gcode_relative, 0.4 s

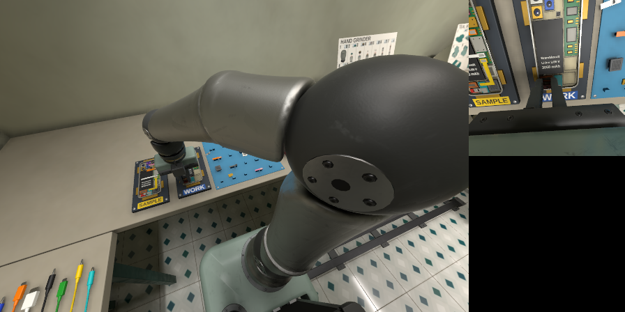R 330 187 32, 0 0 -100, -1 -100 0, 13. Camera 5 124 485, 61 -22 -76, -33 -94 0

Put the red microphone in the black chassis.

G91 G1 X0.0 Y-0.1 Z-1.0 A0.0 B0.0 C0.0 S28.4
